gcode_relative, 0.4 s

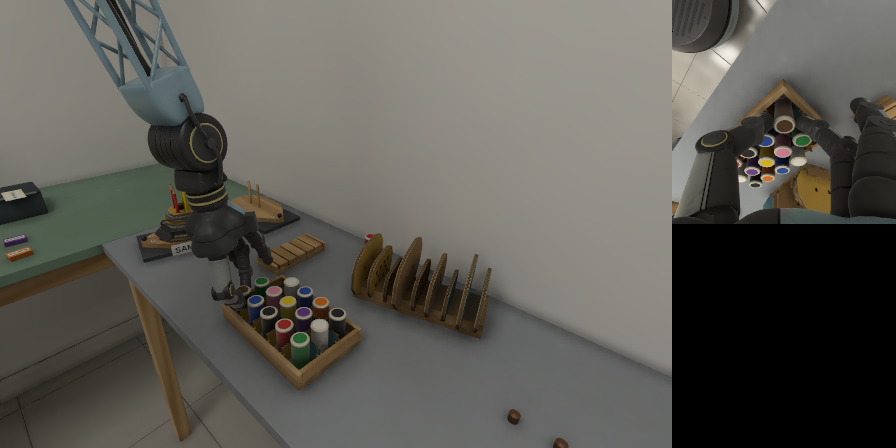R 610 89 72, 13 -10 -99, 81 58 5, 28, tips 0 -26 175, 30 95 176, 0 25 178, -30 98 176. Base. Camera 291 -358 477, 72 53 -45, 60 -80 2

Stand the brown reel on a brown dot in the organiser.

G91 G1 X0.0 Y0.0 Z0.0 A0.0 B0.0 C0.0 S49.2
M100 (thumb) 0.0 -12.7 -0.3
M100 (index) 0.0 16.8 -9.1
M100 (middle) 0.0 8.2 0.1
M100 (ring) 0.0 14.5 -8.6
